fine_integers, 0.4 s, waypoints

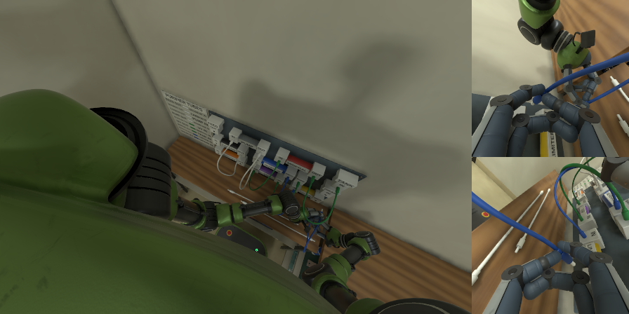R 385 -272 877, 24 87 -43, 58 23 78, 0, tips 0 7 136, 12 19 146, -12 -20 98. L 384 -251 996, 41 -82 -40, -54 14 -83, 0, tips 0 -4 138, 12 -16 146, -12 21 98. Base. Camera 91 30 1795, 43 24 -87, 49 -87 0
38520,-27250,87659,-9817,-23551,-15909,0,0,655,13620,1152,1856,14632,-1152,-2038,9789,38414,-25132,99615,-11298,23583,-17048,0,0,-376,13828,1151,-1640,14596,-1151,2084,9795,0,0,0

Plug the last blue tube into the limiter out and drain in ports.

43580,-27255,87656,-9817,-23555,-15985,0,0,2137,12509,1151,-770,13435,-1151,-2180,9763,43475,-25164,99649,-11321,23562,-17036,0,0,-1913,12788,1152,923,13281,-1151,2165,9770,6,3,0
